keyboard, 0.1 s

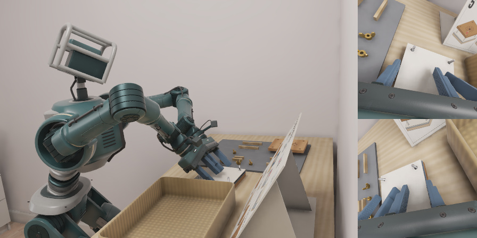R 77 448 1056, 65 76 -8, -48 32 -82, 38. L 124 447 1136, 61 66 -44, -46 -15 -87, 71. Base. Camera 493, -2 22 97, 100 9 0

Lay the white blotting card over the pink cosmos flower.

R> x2 L> x2
